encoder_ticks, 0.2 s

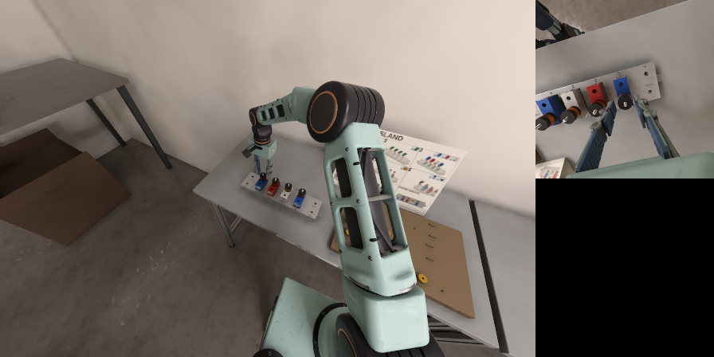R joints -30 52 20 75 -19 57 59, 480 403 89, 0 0 -100, 9 100 0, 40. Torso joints 436. Base. Head 24 50. Camera -9 166 694, 59 26 -77, 40 -92 0
1708,2636,2278,2901,1833,2692,2715,40,436,0,0,2048,2317,2618

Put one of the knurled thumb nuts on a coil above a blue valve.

1733,2583,2290,2943,1840,2705,2683,40,436,0,0,2048,2318,2618
